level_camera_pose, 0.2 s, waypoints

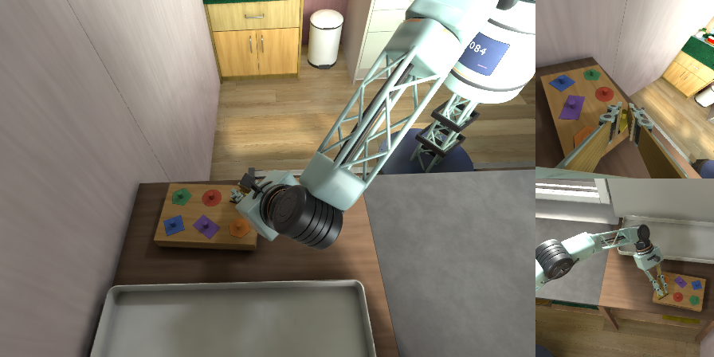R -100 680 420, -42 69 58, 71 -15 69, 12. Base. Camera 775, -4 83 56, 100 4 0
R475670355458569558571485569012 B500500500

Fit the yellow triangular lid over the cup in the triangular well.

R475672355458569558571485569007
